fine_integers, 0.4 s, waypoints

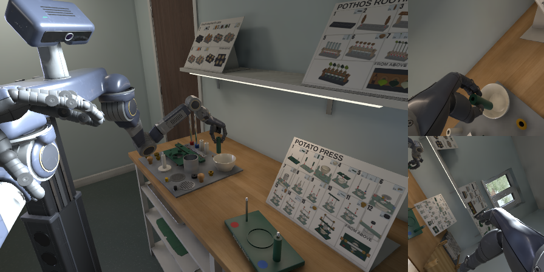R 321 -359 539, 67 23 -71, 36 74 58, 96, tips 15 -12 123, 21 106 124, 4 106 125, -13 107 122, -28 104 102. L 395 558 176, 0 1 -100, -87 -49 0, 15, tips 15 -31 124, 24 -61 125, 6 -62 125, -10 -43 56, -22 -42 51. Base. Camera 569 -629 675, -19 91 -37, 98 18 -6
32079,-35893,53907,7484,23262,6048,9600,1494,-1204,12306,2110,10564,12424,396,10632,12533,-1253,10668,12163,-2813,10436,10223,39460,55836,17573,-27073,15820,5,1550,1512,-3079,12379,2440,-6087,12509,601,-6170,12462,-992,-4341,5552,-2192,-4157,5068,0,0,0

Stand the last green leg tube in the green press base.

32096,-35945,53892,7481,23262,6053,9600,1492,-1200,12307,2112,10562,12425,393,10631,12533,-1256,10666,12164,-2815,10434,10224,45609,40695,20160,-27010,15803,-57,103,1595,-4093,12075,2308,-5472,12323,596,-5760,12293,-1007,-4285,5568,-2143,-4163,5104,6,-8,-5
